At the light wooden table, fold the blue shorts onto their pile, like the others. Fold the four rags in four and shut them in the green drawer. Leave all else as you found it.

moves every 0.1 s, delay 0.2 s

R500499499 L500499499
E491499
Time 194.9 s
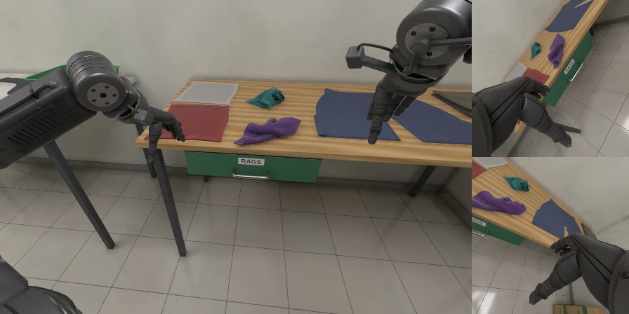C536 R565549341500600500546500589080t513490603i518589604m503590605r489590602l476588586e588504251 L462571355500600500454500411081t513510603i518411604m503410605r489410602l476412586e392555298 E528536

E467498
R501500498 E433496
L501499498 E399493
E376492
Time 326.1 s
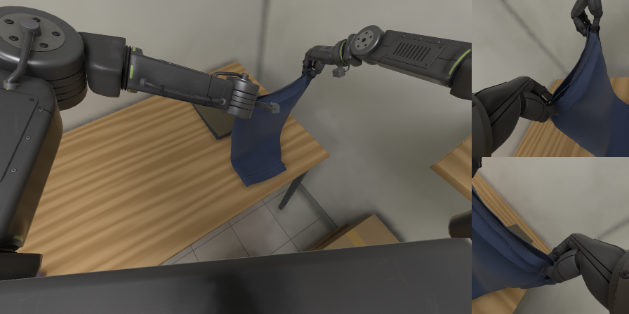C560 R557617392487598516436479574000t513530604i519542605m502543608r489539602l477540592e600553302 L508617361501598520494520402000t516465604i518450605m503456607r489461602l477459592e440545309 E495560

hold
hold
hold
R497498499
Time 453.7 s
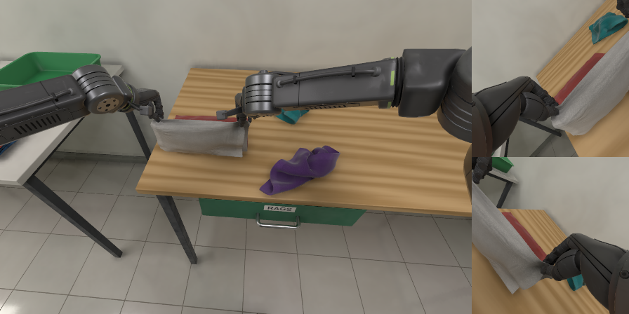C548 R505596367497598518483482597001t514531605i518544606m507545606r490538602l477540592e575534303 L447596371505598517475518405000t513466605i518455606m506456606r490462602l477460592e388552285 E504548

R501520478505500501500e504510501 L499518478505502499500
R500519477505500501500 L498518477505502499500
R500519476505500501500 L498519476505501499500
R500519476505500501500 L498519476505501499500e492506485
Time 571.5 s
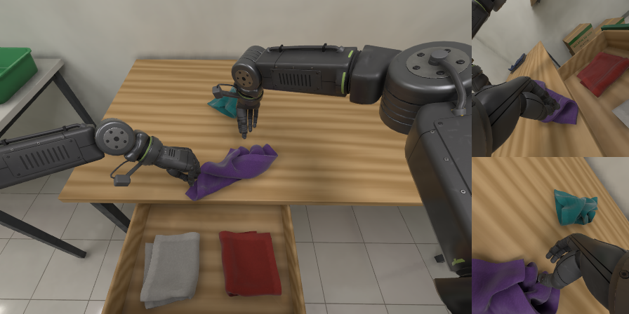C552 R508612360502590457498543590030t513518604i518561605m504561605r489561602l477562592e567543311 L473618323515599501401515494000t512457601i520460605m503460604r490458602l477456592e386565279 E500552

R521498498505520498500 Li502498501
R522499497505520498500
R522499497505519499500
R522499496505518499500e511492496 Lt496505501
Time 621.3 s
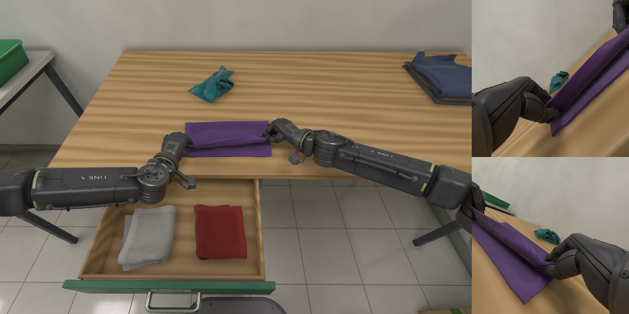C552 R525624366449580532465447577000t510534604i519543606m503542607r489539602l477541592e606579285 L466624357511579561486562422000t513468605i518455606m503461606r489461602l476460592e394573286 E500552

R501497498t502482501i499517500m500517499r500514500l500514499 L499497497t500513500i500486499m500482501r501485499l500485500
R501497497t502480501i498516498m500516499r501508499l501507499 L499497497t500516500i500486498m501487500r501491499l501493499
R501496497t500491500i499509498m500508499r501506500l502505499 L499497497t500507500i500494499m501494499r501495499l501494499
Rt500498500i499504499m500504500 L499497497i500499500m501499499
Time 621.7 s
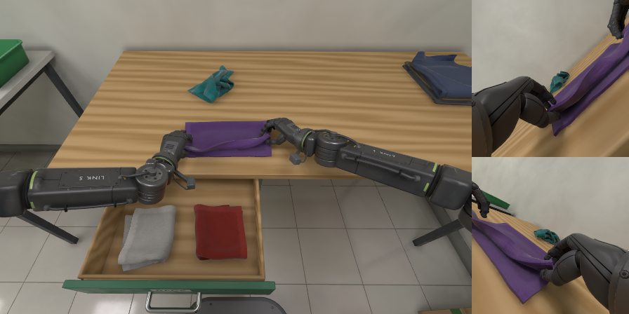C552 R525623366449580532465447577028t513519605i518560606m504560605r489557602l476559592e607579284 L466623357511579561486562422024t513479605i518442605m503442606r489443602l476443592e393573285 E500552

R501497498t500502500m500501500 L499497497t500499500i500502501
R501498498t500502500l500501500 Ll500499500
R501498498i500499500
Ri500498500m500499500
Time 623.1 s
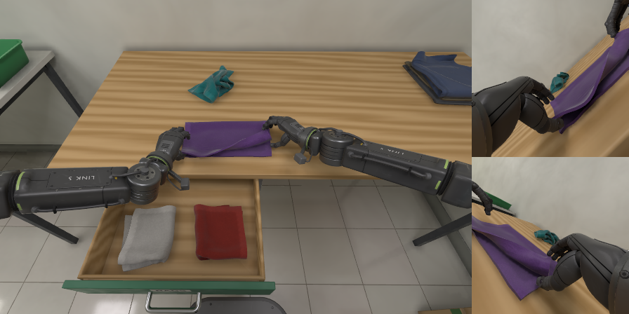C552 R529620363450582529462449577050t513510604i518572605m503572605r490570602l477570592e611570284 L463620354514581558481559421045t513489604i518432606m504432605r490431602l476429592e388568280 E500552

R519479497497488490500i500497500m500497500 L481482498491516504500i500499500
R519480500498487489500m500495500 L482481502491517505500
R518480501498487488500i500496500m500496500 L483480504491518505500
R516481501498487488500 L485481508491518505500
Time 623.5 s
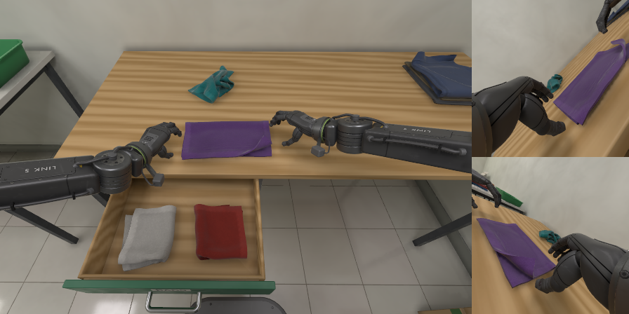C552 R535613361457588521447457573052t513508604i518573605m503574605r490571602l477573592e612551287 L456615352519586546465550421050t513492604i518430606m504429605r490429602l477427592e382559273 E500552

R514482500497487489500 L488481511491517505500
R511485500497488489500 L490483514492516504500
R508489500498489490500 L491483517494513504500
R505492500499491492500 L493485515496510503500e522460520
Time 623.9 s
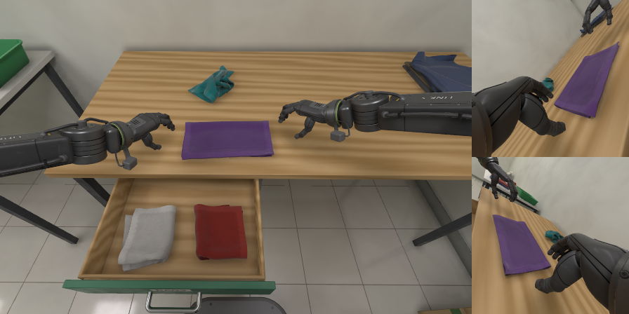C552 R541607361466593512431467564050t513508604i518570605m503571605r490571602l477573592e607535289 L452609355523592532445539426050t513492604i518429606m504429605r490429602l477427592e383543276 E500552

R502494500499494495500e492492505 L495490512496508503500e517478515
R501495499499495496500e495497503 L498494508496506503500e511490511
Re497500503 L499497505
L500498502
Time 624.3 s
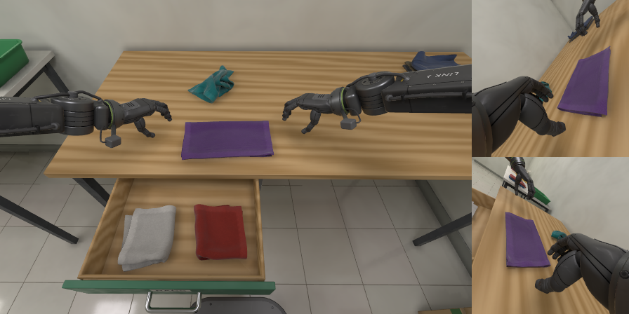C552 R543604361474596508422474557050t513508604i518570605m503571605r490571602l477573592e604530291 L449605360523594524435533432050t513492604i518429606m504429605r490429602l477427592e389532281 E500552

hold
L500499499500500500500
hold
hold
B501500500
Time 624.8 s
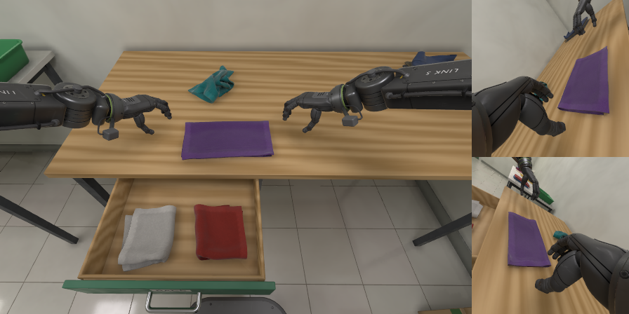C552 R543604361475597507421476556050t513508604i518570605m503571605r490571602l477573592e603530291 L449604361522595522433531433050t513492604i518429606m504429605r490429602l477427592e390532282 E500552

B509500500
B520501501
B529501502
L500503503 B527501502
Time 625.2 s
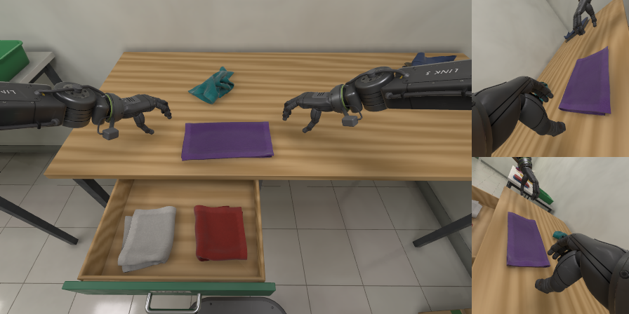C552 R543604362475597507421475556050t513508604i518570605m503571605r490571602l477573592e603530293 L449604362522595522433531433050t513492604i518429606m504429605r490429602l477427592e390532284 E500552

B517500501
hold
hold
hold
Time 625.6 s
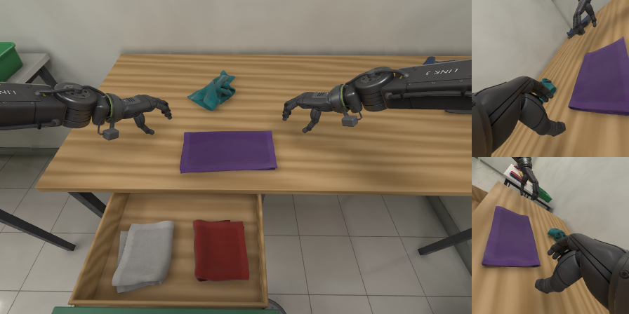C552 R543605360475597506421476556050t513508604i518570605m503571605r490571602l477573592e604529288 L449605360522595521433531433050t513492604i518429606m504429605r490429602l477427592e390531279 E500552

hold
hold
hold
hold
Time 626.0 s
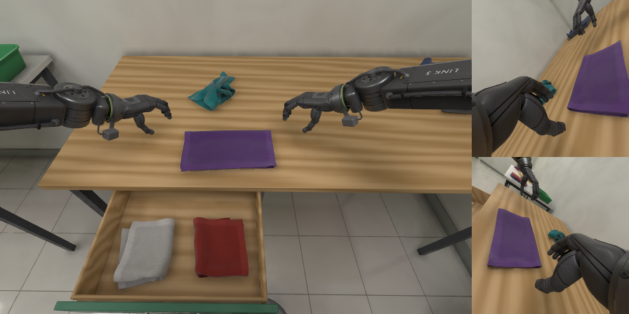C552 R543604361475597507421476556050t513508604i518570605m503571605r490571602l477573592e603530291 L449604361522595522433531433050t513492604i518429606m504429605r490429602l477427592e390532282 E500552

hold
hold
hold
R496500497500498499500 L504500501500502501500
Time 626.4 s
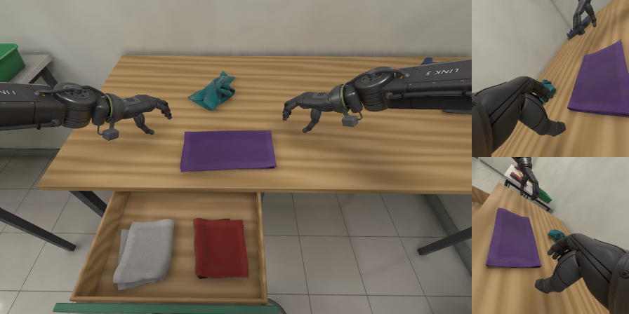C552 R543604361475597507421476556050t513508604i518570605m503571605r490571602l477573592e603530291 L449604361522595522433531433050t513492604i518429606m504429605r490429602l477427592e390532282 E500552

R493500494500497498500 L509499502499504502500
R489500490500495497500e496499503 L513499503499506502500
R487500489500494497500 L516499504498507503500
R485501488500493496500 L518500505498508503500
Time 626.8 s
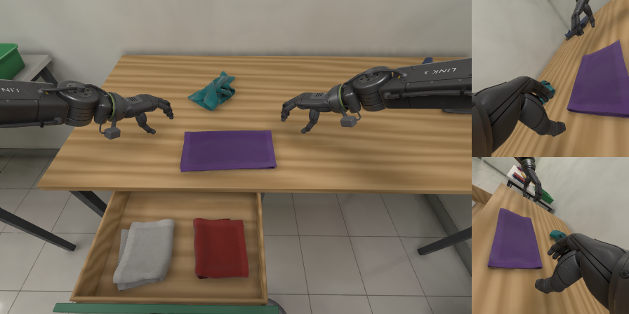C552 R541604360477597506418477553050t513508604i518570605m503571605r490571602l477573592e602529291 L451604362521596520430529435050t513492604i518429606m504429605r490429602l477427592e392531284 E500552

R483501488500492496500e493499506 L520500505498509504500
R481502488500492496500e492501507 L521500506498510504500
R479503487500491495500e491502508 L522500506498510504500
R478504487500491495500e488500509 L524501506498511504500
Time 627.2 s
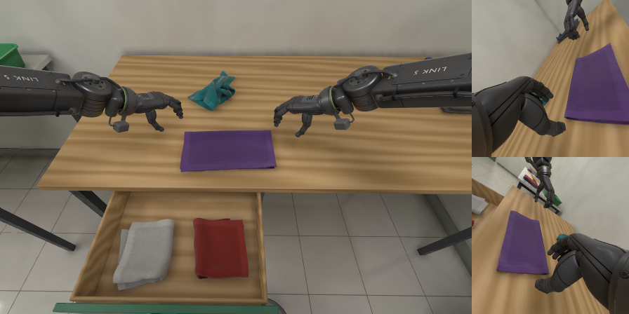C552 R535605356481598504413481546050t513508604i518570605m503571605r490571602l477573592e600528293 L458605364519597516422525442050t513492604i518429606m504429605r490429602l477427592e398529290 E500552

R477504487500490495500e486500510 L526502506498511505500e523504520
R476505487500490495500e483499511 L527502506498512505500e524507521
R475505488500490494500e480498513 L528502505497512505500e524510520
R474505489500490494500e477497513 L529503505497512505500e525511519
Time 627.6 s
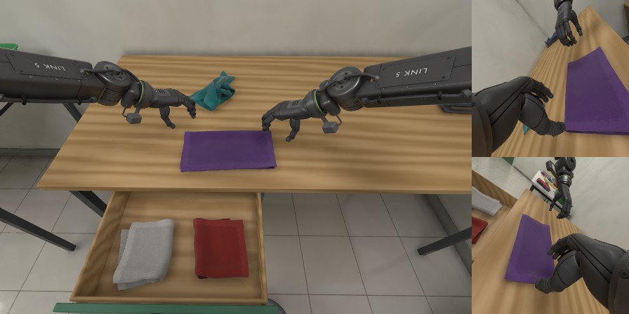C552 R527607351487599502407487535050t513508604i518570605m503571605r490571602l477573592e596528296 L466606366515598510414518453050t513492604i518429606m504429605r490429602l477427592e406530297 E500552

R473506490500490494500e475497514 L529504505497512505500e526514519
R472507490500490495500e473499514 L530504505497513505500e528516519
R470507491500491496500 L530504505498513505500e529518519
R468507492500492497500 L532506504498512505500
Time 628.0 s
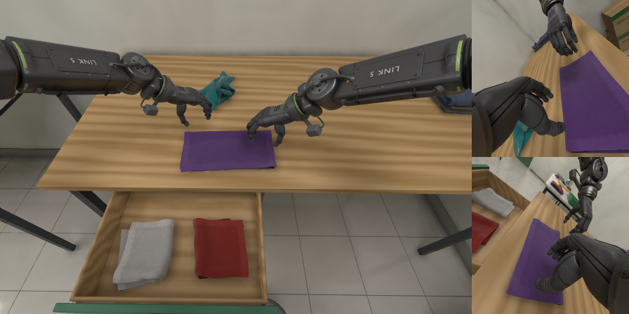C552 R518609348494600501403494523050t513508604i518570605m503571605r490571602l477573592e587526300 L476607368510599504406511466050t513492604i518429606m504429605r490429602l477427592e415533303 E500552

R467508492500494498500 L533507504499511504500
R467509493500494498500 L534510504499510504500
R470510493500494498500 L535512503500510503500
R475510495500494498500 L532514502500509503500
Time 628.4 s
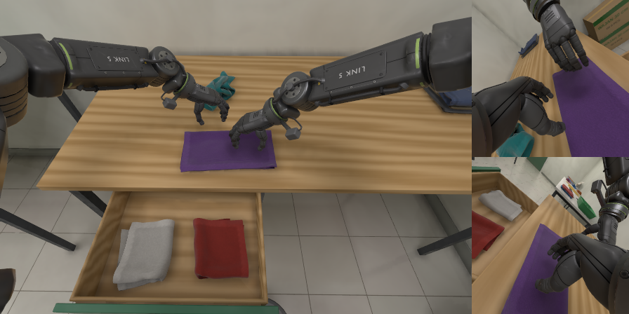C552 R507612346498600500401498515050t513508604i518570605m503571605r490571602l477573592e577526305 L488610370505600501402505480050t513492604i518429606m504429605r490429602l477427592e427538309 E500552

R481511496500495499500 L527516501500509503500
R488513498500497499500 L518517501500507503500e523526506
R494515498500498499500 L511517500500506502500e515526503
R498516499 L505518500e508525503
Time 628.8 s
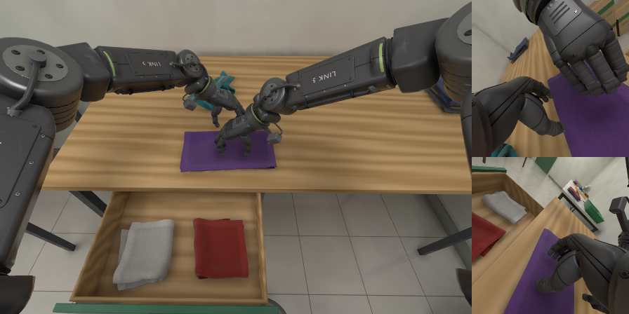C552 R499616344500600500400500509050t513508604i518570605m503571605r490571602l477573592e570529308 L497615371501600500400501491050t513492604i518429606m504429605r490429602l477427592e438545312 E500552

R499517499 L501519499e507522502
R500517499 L500519499
R500516499 L500517498
L500511498
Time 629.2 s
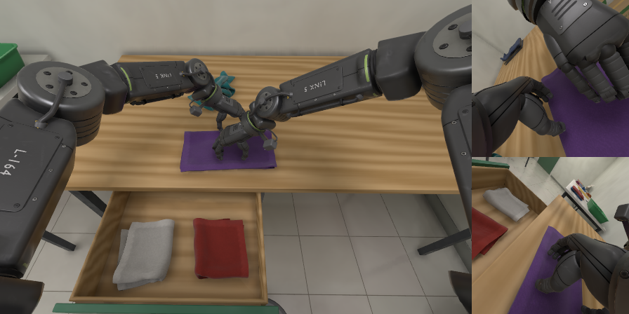C552 R499622344500600500400500508050t513508604i518570605m503571605r490571602l477573592e569533309 L499622371500600500400500494050t513492604i518429606m504429605r490429602l477427592e440552312 E500552

R500505499 L500505498
R500501498
hold
hold
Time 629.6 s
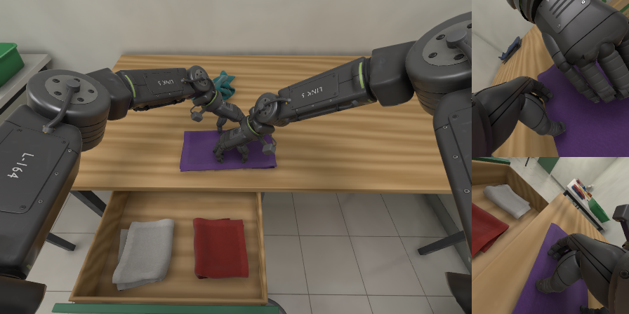C552 R499625344500600500400500508050t513508604i518570605m503571605r490571602l477573592e568535309 L499625371500600500400500494050t513492604i518429606m504429605r490429602l477427592e440554312 E500552

R500500499 L500500499
L500501499
R500501499
hold
hold
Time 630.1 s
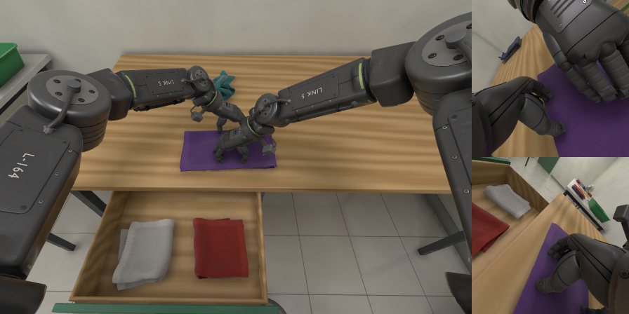C552 R499625344500600500400500508050t513508604i518570605m503571605r490571602l477573592e568535309 L499625371500600500400500494050t513492604i518429606m504429605r490429602l477427592e440554312 E500552

hold
L500500498
L500501498
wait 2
L500500499
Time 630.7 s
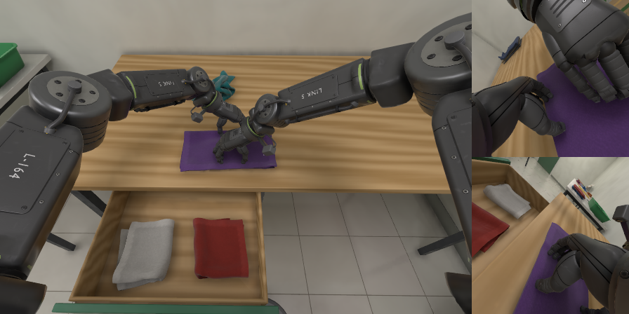C552 R499625344500600500400500508050t513508604i518570605m503571605r490571602l477573592e568535310 L499625371500600500400500494050t513492604i518429606m504429605r490429602l477427592e440554312 E500552

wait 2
Lm499500500
L500501499
Li500500499
hold
Lm500500501
Lt499500501
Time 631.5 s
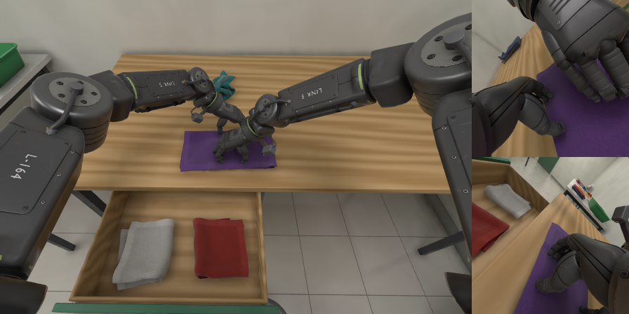C552 R499625344500600500400500508050t513508604i518570605m503571605r490571602l477573592e568535310 L499626371500600500400500494050t513492604i518429605m503430605r490429602l477427592e441555313 E500552

hold
Lm500499500
L500501498i500500501
L499502498
Lt500498500i500504501m500502500r500504500l500504500
L500502499t501489499i500508500m500504500r500507500l500507500
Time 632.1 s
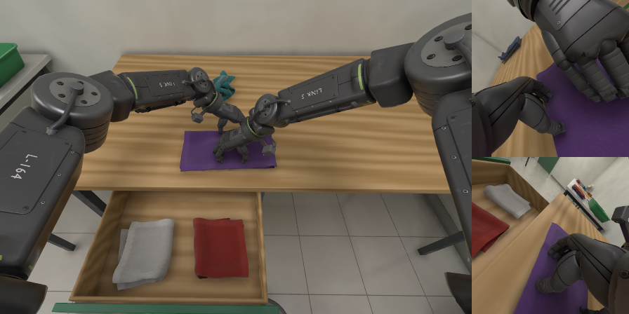C552 R499625344500600500400500508050t513508604i518570605m503571605r490571602l477573592e568535310 L499626371500600500400500494050t512492605i518430605m503430605r490429602l477427592e441555313 E500552

L500502499t501481497i500512499m500507499r500506500
Lt501480496i500512498m500507499r500505500l500505500
Lt500488497i500510498m500508499r500508500l500508500
Lt500497499i500507499m500506500r500509500l500509500
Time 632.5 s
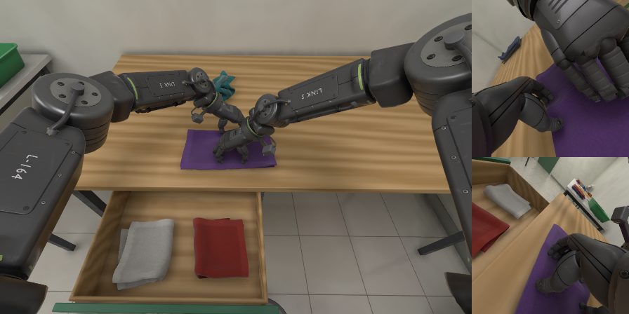C552 R499625345500600500400500508050t513508604i518570605m503571605r490571602l477573592e568535310 L499626371500600500400500494027t514477603i517439605m503436604r490436602l477434592e441555313 E500552

Rt500505500i500495500m500496500r500496500l500495500 Lt500494499i500508499m500507500r500508500l500508500
Ri500494500m500495500r500495500 Lt502481493i500514496m500509498r500505500
Rt500505500l500495500 Lt503469485i499520493m500512497r500504500l501504500
Rt500505500i500495500m500495500r500495500l500496500 Lt503472485i499519493m501511497r500504500l501504500
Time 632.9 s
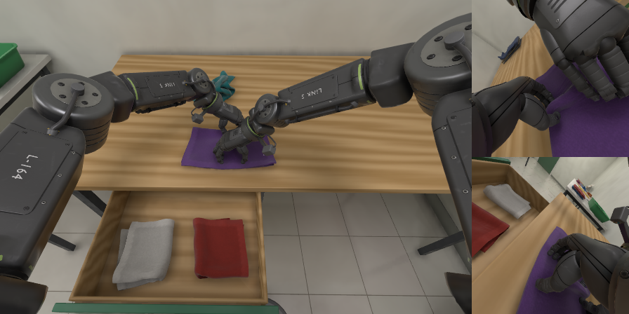C552 R499625345500600500400500508043t513511604i518567605m503568605r490568602l477569592e568535310 L499626371500600500400500494012t514470602i518447604m503444604r490445602l476444592e441555313 E500552

Ri500495500m500496500r500495500l500495500 Li499519493m501510497r500504500l500504500
Rt500504500m500496500r500495500l500495500 Lt503475486i500520493m501511497r500504500l500504500
Rt500504500i500496500m500496500r500495500l500495500 Lt504474485i501520492m500511497r500504500l500504500
Rt500504500i500496500m500496500r500494500l500495500 Lt505473484i503521492m500512496r500504500l500504500
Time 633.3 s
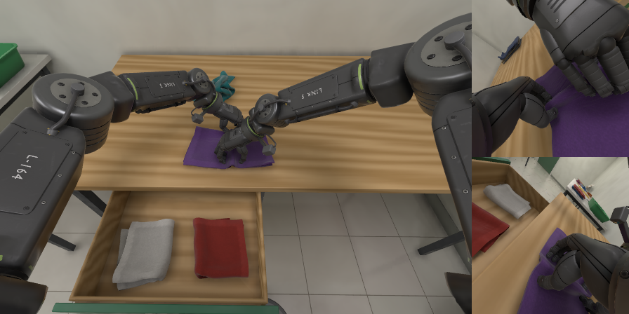C552 R499625345500600500400500508034t512515604i517561605m503562605r490562602l477563592e568535310 L499626371500600500400500494005t513466601i514449604m504448604r490450602l477449592e441555313 E500552

Rt500504500i500496500m500496500r500494500l500495500 Lt504472483i502522491m500512496r500504500l500504500
Rt500504500i500496500m500496500r500494500l500495500 Lt503471482m501512495r500503500
Rt500504500i500496500m500496500r500494500l500495500 Li500523490m501512495r500503500l500502500
Rt500505500i500496500m500496500r500494500l500495500 Lt504469482m501513495l500502500
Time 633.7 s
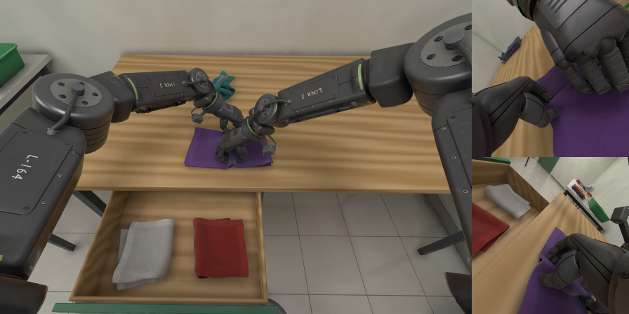C552 R499625345500600500400500508025t512519604i517557605m503558605r490555602l477557592e568535310 L499626371501600500400501494004t514467602i516450605m503450605r490455602l477453592e441555313 E500552

Rt500505500i500496500m500496500r500494500l500495500 Lt503469481i500524489r500502500l500502500
Rt500505500i500496500m500496500r500494499l500495500 Lr500502500
Rt500505500i500495500m500496500r500494499l500495500 Lt503468480i499525489m500514494r500502500l500502500
Rt501506500i500495500m500495500r500494499l500495500
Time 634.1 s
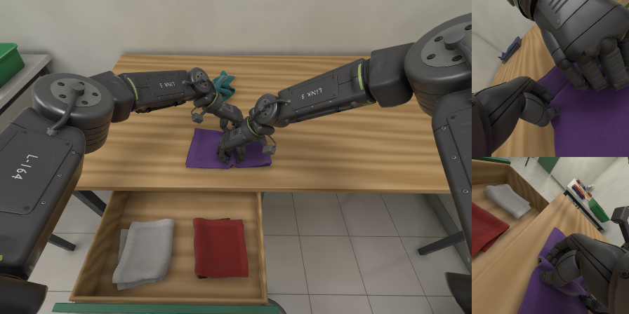C552 R499625345500600500400500508016t512523605i517552605m503553605r490549603l477551592e568535310 L499626371501600500400501494004t515467602i517450605m504451605r490457602l477456592e441555313 E500552

Rt501506500i500495500m500495500r500495500l500495500 Lt504467480i499525488r500501500
Rt501507499i500494500m500495500r500495500l500495500 Lt504466479i499525488m503513494r500502500l500502500
Rt501508499i500494500m500495500r500494500l500495500 Lt504465478i499526487m503513494
Rt501504499i500492499m500494500r500494499l500495500
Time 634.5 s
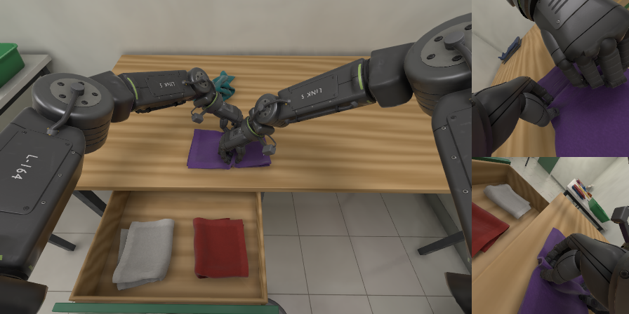C552 R499625345500600500400500508010t512526605i518549606m503548605r489544603l477545592e568535310 L499626371501600500400501494003t516468603i518451606m502453605r489459602l476457592e441555313 E500552

Ri500491498m500494500 Lm502514493r500501500l501501500
Rm501493499 Lt503464478r500501500
Rt501510498i500495499m501496499
Rt503528491i498488495m501494496 Ll500501500
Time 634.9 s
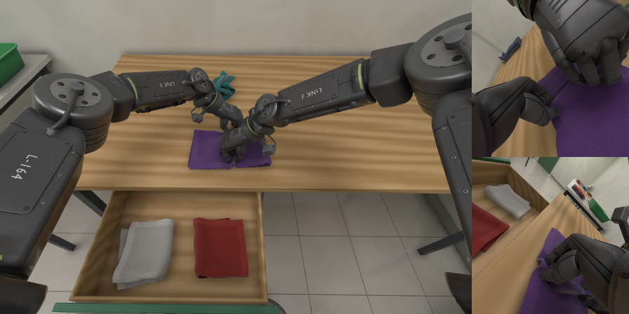C552 R499625345500600500400500508008t512523606i518543606m503543606r489540603l477540592e568535310 L499626371501600500400501494002t516468603i518451606m500454605r489461602l477459592e441555313 E500552

Rt505542480i497480490m501490494 Lt503464477i498527487m504513494r500501500
Rt507547472i498476486m501487492
hold
Rr502493496 Lt503463476i498528486m504514493
